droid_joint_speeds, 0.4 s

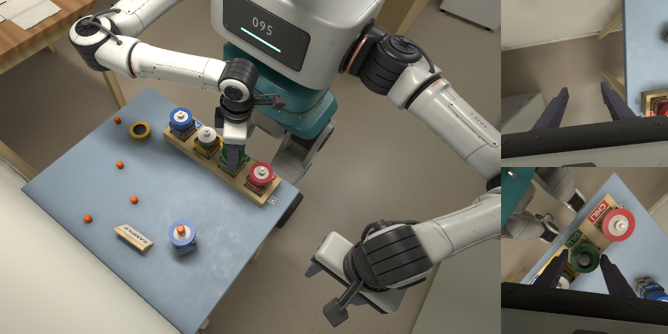R joints 83 5 -86 116 -95 97 166, 274 41 103, 0 0 -100, 82 57 1, 67. L joints 97 72 -85 105 -85 100 -147, 420 385 179, 0 0 -100, 0 -100 0, 68. Torso joints 343. Base. Camera 608 272 800, -42 -22 -88, -60 79 9

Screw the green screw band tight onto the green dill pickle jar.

[0.02, 0.01, -0.01, -0.02, 0.03, -0.03, -0.77, 0.47, 0.00, 0.00, 0.00, 0.00, 0.00, 0.00, 0.00, 0.47, 0.000, 0.000, 0.000, 0.000]
